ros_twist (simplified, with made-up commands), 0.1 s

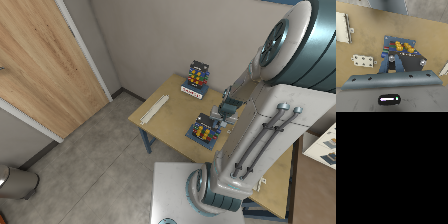R 352 -91 216, -1 1 -100, 30 95 0, 16. Base. Camera -3 153 809, 59 2 -80, 3 -100 0

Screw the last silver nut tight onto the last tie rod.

twist: {linear: {x: -0.001, y: 0.000, z: 0.000}, angular: {x: 0.01, y: -0.04, z: -2.14}}
gripper: {position: 0.000}
cmd_vel: {linear: {x: 0.000, y: 0.000}, angular: {z: 0.00}}
